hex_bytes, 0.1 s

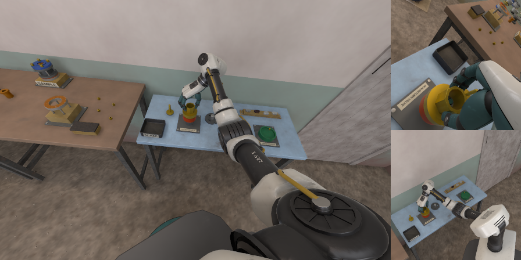R 14 527 540, 0 100 0, -97 0 -24, 38, tips 17 20 124, 24 72 126, 6 73 125, -10 43 56, -22 42 51. Base. Head -30 45. Camera 655, 6 80 60, 100 -8 0

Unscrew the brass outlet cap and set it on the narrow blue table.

8008008007FD7E269AC2F800800800800800800800800800800800800800800800800800800800800
